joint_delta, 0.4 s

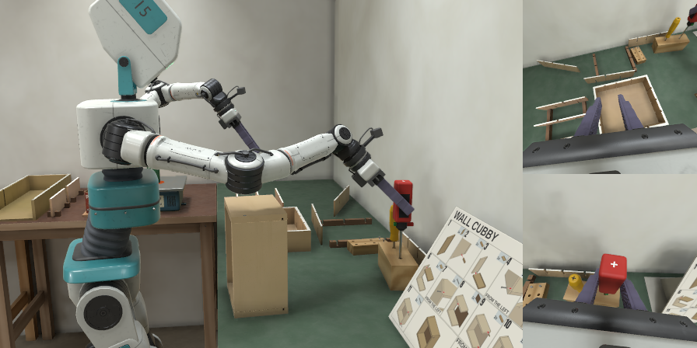R joints 75 34 -63 65 -141 68 46, 759 -340 215, 67 -21 -71, -29 -96 0, 42. L joints 122 63 -105 125 -97 69 50, 492 215 304, 56 -15 -82, -26 -97 0, 40. Torso joints 388. Base. Camera 54 -1534 577, 25 95 -20, 97 -26 -2

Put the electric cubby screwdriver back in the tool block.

R480500495499490482510460 L500501500501500500500500 B500500500
